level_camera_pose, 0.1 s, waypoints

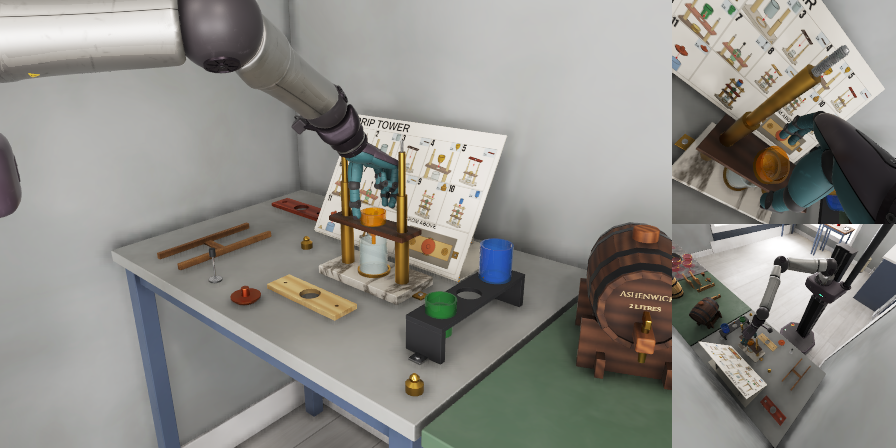R 57 370 1064, 6 100 -8, 71 1 70, 75, tips 15 1 125, 24 91 126, 6 90 126, -10 42 58, -22 40 53. Base. Camera 526, -1 36 93, 100 4 0
R514593516506600492571501570075t500500500i500500500m500500500r500500500l500500500 B500500500

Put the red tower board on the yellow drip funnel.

R507585511506600493571500570087t500494500i499507500m500508500r500499504l501499504
